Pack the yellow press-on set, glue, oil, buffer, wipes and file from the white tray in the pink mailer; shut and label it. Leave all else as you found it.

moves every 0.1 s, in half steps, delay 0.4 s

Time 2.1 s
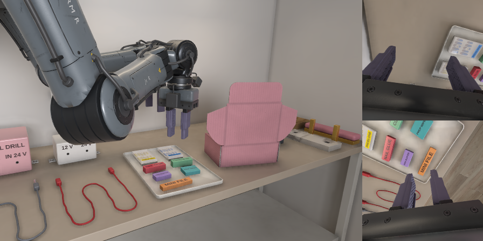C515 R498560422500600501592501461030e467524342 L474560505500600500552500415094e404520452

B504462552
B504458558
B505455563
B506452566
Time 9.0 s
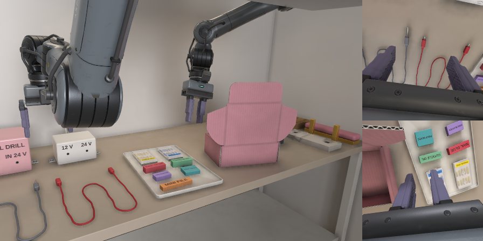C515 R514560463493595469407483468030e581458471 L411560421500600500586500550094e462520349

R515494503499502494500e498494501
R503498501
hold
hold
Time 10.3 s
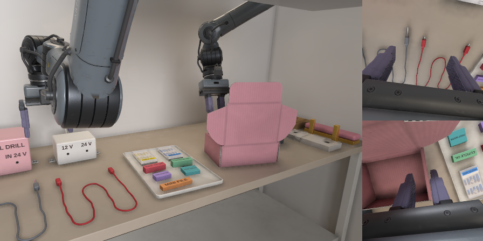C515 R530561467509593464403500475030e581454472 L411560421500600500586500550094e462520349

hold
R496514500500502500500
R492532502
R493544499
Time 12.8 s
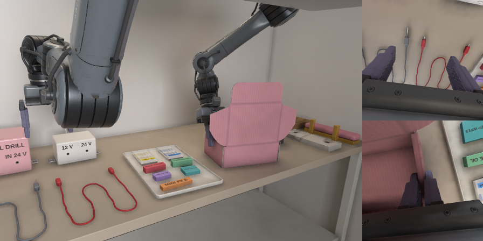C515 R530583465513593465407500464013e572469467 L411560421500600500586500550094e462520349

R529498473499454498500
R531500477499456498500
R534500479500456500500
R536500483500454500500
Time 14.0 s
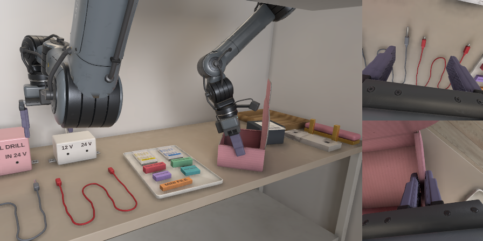C515 R551583450537593494485500401013e573465468 L411560421500600500586500550094e462520349

R541500512500456500500e534500504
R538500516500454500500e545504503
R536500521500454500500e559512500
R536500524500456500500e569514497
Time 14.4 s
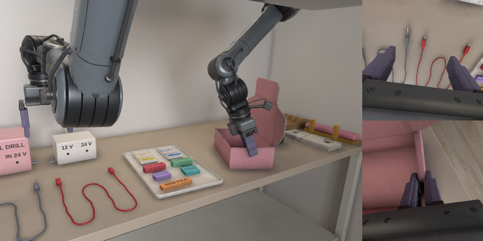C515 R560583450536593507521500402013e578465469 L411560421500600500586500550094e462520349

R532500526500454500500e577512495
R529500530500454500500e579508492
R529500532500454500500e586504486
R525500534500454500497e588500483
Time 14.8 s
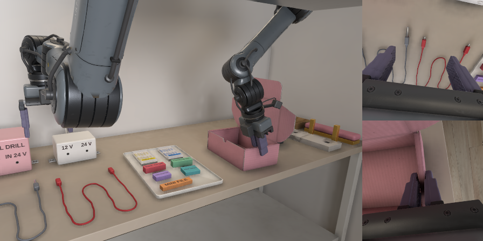C515 R568583454531593519553500415013e589466470 L411560421500600500586500550094e462520349

R522500536500454500497e586494479
R518500538500454500500e577486479
R514502540501454502500e574482477
R511502542501454502500e568482475
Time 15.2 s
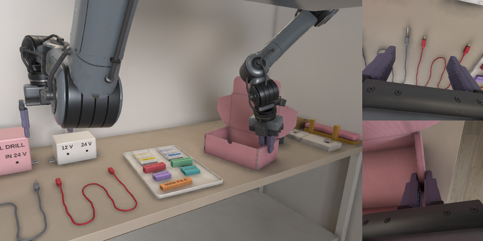C515 R575583461523593529579499439013e607468468 L411560421500600501586500550094e462520349

R510502540500454500500e563486473
R505502543500452500500e552490475
R500502543501454502500e545488478
R496502536501460502500e530492484
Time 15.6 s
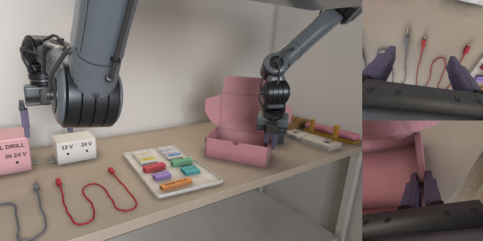C515 R579583469511593535595500470013e624465464 L411560421500600501586500550094e462520349

R495500530500466500513
R496500518500480500500
hold
hold
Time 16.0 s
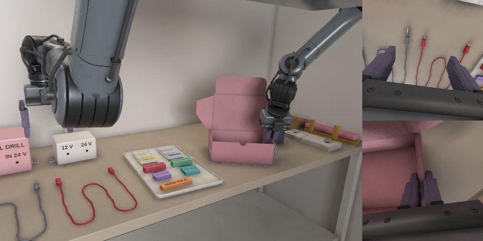C515 R580583479499593537600500504013e636462459 L411560421500600500586500550094e462520349

hold
hold
hold
hold
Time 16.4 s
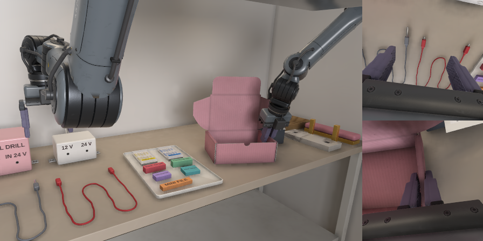C515 R579583483493593536598500520013e638461457 L411560421500600500586500550094e462520349

R500482500
R500462500500498500503
R496448502
R488442499500496500510
R467450493500494500500
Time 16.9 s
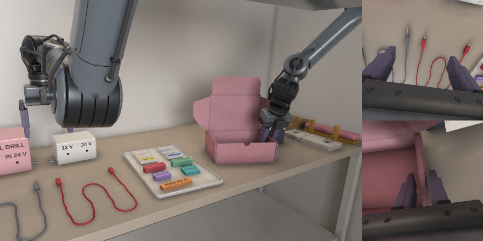C515 R579583482493593536598500520026e638461457 L411560421500600500586500550094e462520349

R442464485499494498518
R413476481499494498500
R395484477500494500506e407510552
R388490476498494501500
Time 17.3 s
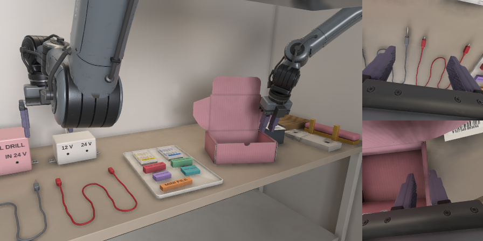C515 R578571482491593536597500522032e643457455 L411560421500600500586500550094e462520349

R384492478497494499505
R383498476499494498500
R384502478500494500505
R385502480500494500500e382518513
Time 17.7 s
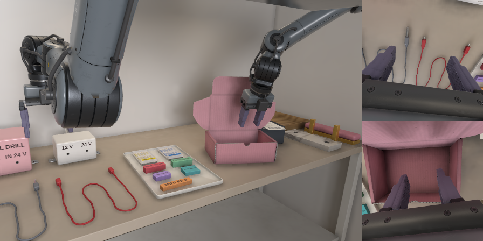C515 R557566477490593535596500527050e630458463 L411560421500600500586500550094e462520349

R385504480500494500506e380514505
R382506479498494501500
R383506481497494499505
R384510482499494498500
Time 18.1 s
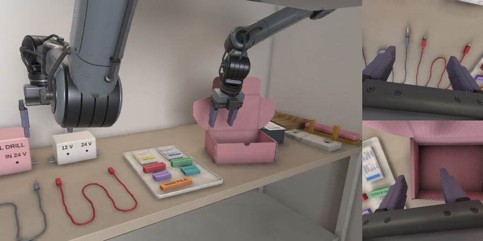C515 R532565472489593534595500532060e605463470 L411560421500600500586500550094e462520349

R382512483500494500500
R384516482500492500500
R387520483500492500500
R399526486498492501500
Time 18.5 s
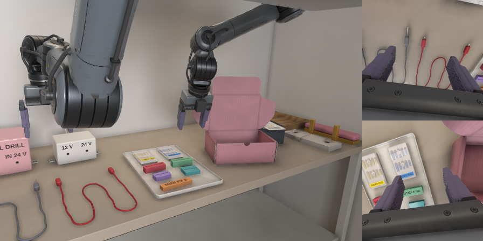C515 R505567468488594533593500536071e579466469 L411560421500600500586500550094e462520349

R415530489498492501500
R445532495500492500500
R471530497501494502500
R491518500
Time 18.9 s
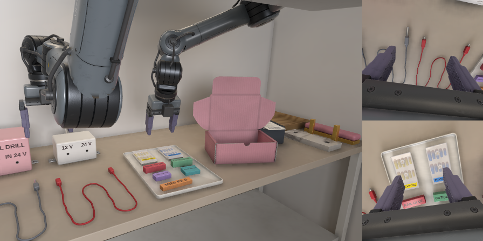C515 R480571464486594531591500541071e556471460 L411560421500600500586500550094e462520349

hold
hold
R501516502
R501534502500498500500
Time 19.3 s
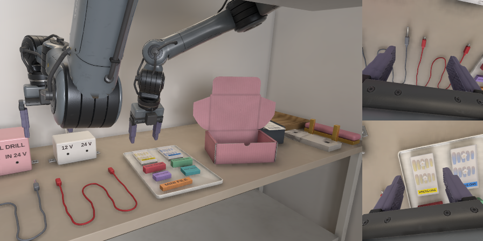C515 R469578462485594530589500545071e544475451 L411560421500600500586500550094e462520349

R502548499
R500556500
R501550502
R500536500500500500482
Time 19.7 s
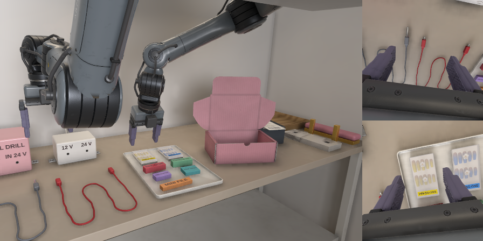C515 R469580463484594530589500545071e544476450 L411560421500600500586500550094e462520349

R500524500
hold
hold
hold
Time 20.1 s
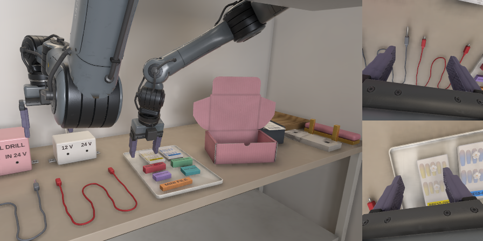C515 R469590462485594530589499546072e542482445 L411560421500600500586500550094e462520349

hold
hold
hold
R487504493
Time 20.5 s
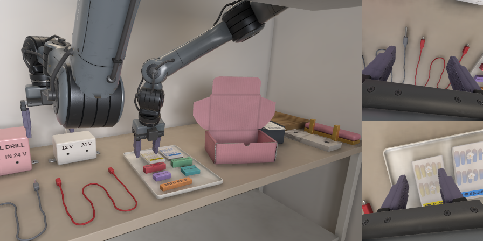C515 R471590463488594532589496546055e541483443 L411560421500600501586499550094e462520349

R489486492497498511505e515484524
R506466499e525470539
R523454506500498504514e537466548
R529460503e540478542
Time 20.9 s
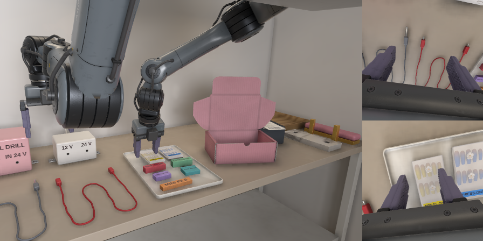C515 R471590463489594532589495545054e540483443 L411560421500600501586499550094e462520349

R524472498498498501500e532484530
R513486500
hold
hold
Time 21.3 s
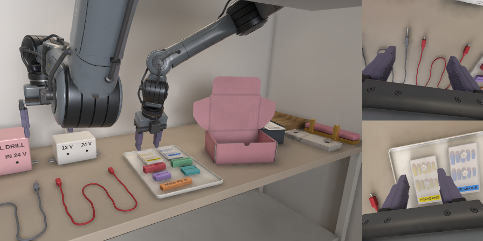C515 R473583463484594531588499547059e545478450 L411560421500600501586500550094e462520349

hold
hold
R496514497500498500503
R494528494500498500505
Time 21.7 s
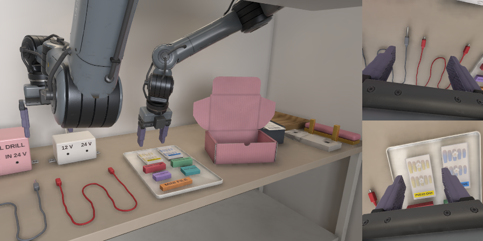C515 R475580463484594530588500547067e549475454 L411560421500600500586500550094e462520349

R494542492500498500500
R493548495
R498542496
R499530498501500502481
R500516500
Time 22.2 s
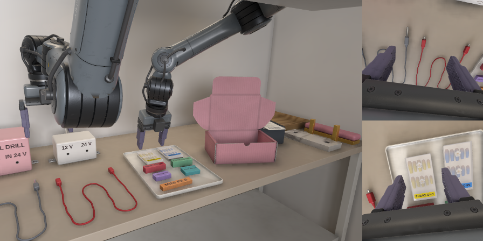C515 R475583462484594530588500548067e548477453 L411560421500600500586500550094e462520349

R500506500
hold
R500500500
hold
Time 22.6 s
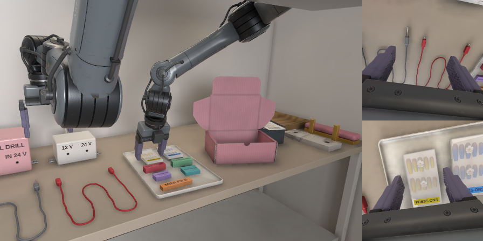C515 R474592461483594530587500549072e546482448 L411560421500600500586500550094e462520349

hold
R500500500499500498497
hold
hold
hold
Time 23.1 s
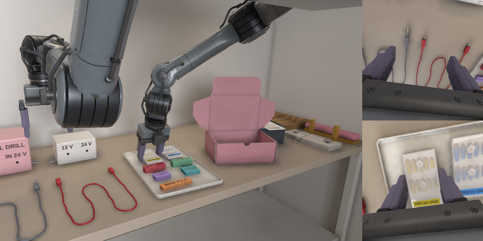C515 R474593461483594530587500549055e546483448 L411560421500600500586500550094e462520349

R500482500
R500460500
R504442503500502500500
R511434503500506500500
R533436507500510500500
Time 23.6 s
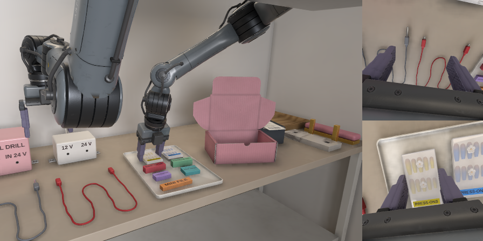C515 R474593461484594530587500549055e546483447 L411560421500600500586500550094e462520349

R559444514500512500500
R585452518500514500500e569466549
R603458522500514500500
R612466522500514500500
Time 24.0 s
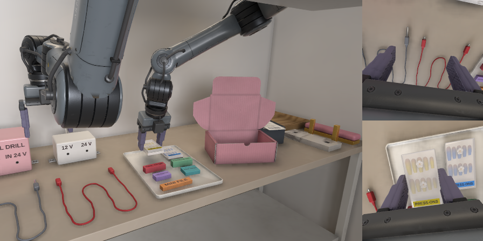C515 R475581461484594530588500547055e549477453 L411560421500600500586500550094e462520349

R616472522499512498500
R614476523499512498500
R615480525500514500500
R617488524500514500500
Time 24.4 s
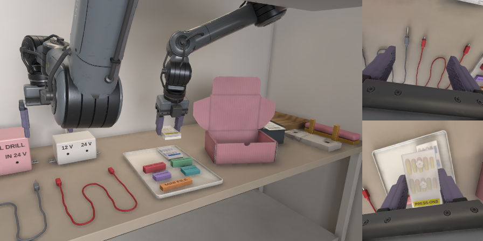C515 R492569465486594532593501538055e564469464 L411560421500600500586500550094e462520349

R614496523499514498500e598478502
R599506520501514497500
R579516517500514500500
R555526509500512500500
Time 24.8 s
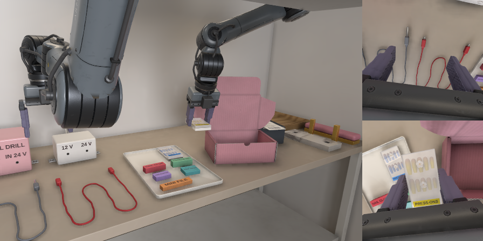C515 R518564471490594533596501528055e588465470 L411560421500600501586500550094e462520349

R531526506500508500500
R508518502500504500500
hold
R500500500
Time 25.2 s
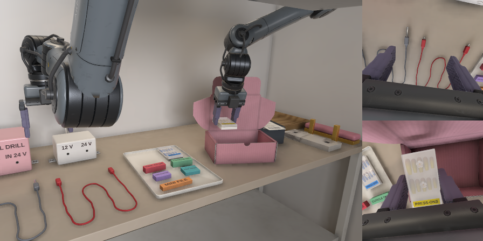C515 R540565475494594534598500518055e607462470 L411560421500600500586500550094e462520349

hold
R500502500
R499518503
R499540507
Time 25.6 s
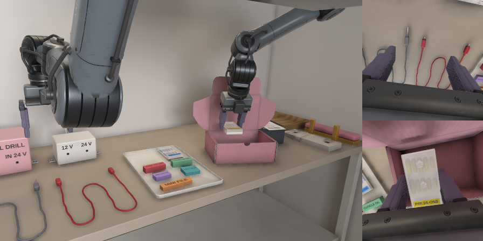C515 R544569476495594534599500514055e610464469 L411560421500600500586500550094e462520349

R498562510
R498574513
R498572510500500500500e477530494
R501562506
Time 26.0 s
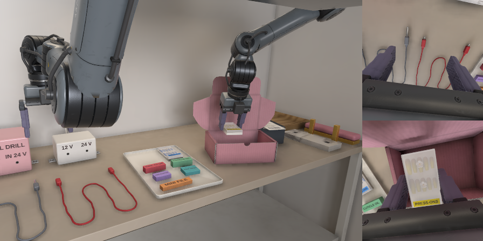C515 R544570477495594534599500514055e609465469 L411560421500600500586500550094e462520349

R501546502
R500530500500500500508
R500514500
hold
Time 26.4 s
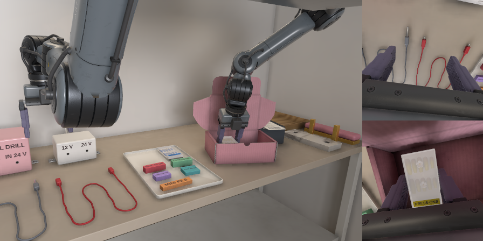C515 R544585479496594534599500514055e605472467 L411560421500600500586500550094e462520349

R500500500
hold
hold
hold
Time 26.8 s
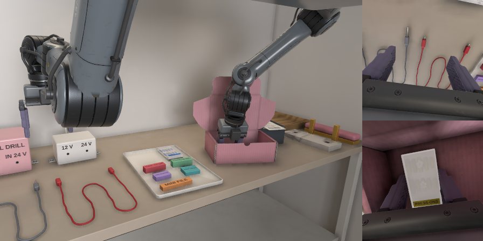C515 R544593479496594534599500514055e603475466 L411560421500600500586500550094e462520349

hold
R499480498
R501456497
R502430495
R501412486500496500497
R496414484500486500500e525454509
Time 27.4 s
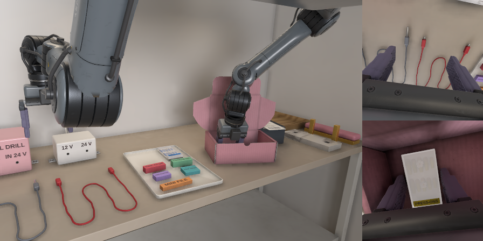C515 R544593479496594534599500514063e603475466 L411560421500600500586500550094e462520349

R489430483500472500500e520456508
R466448475500452500500
R443464465500434500489
R416478454500426500500
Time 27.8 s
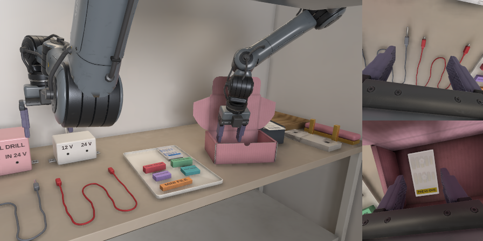C515 R544578477495594534599500515063e608469468 L411560421500600500586500550094e462520349

R397488446500424500495
R388496442500426500500e424500511
R386502443499430503495e413498508
R386508443499432503500
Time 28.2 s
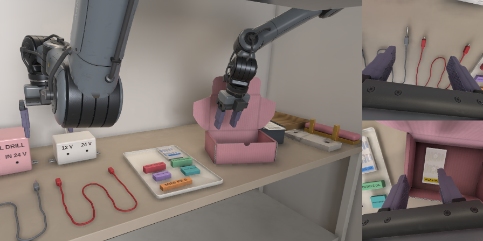C515 R537566472483594530588500548050e611461469 L411560421500600500586500550094e462520349

R388514442500432500500
R390520443500428500500
R397526446499426503500
R416536452499426503500
